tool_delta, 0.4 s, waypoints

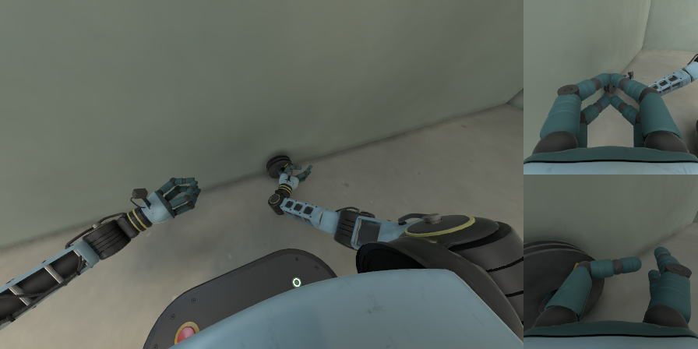R 160 624 536, 42 -1 91, 91 -2 -42, 25, tips 18 25 104, 19 66 131, -19 66 131, -19 -90 117. L -199 424 284, 72 5 69, 70 -1 -72, 0, tips 19 5 130, 19 -8 130, -19 -7 130, -19 6 130. Base. Head -22 52. Camera 711, 0 79 61, 100 0 0

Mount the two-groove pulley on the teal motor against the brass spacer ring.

R501486487501499501500t500500501i500499500m500499500r500494494 L500500500500500500501t500499499i500504499m500503499r500498499 B500500500
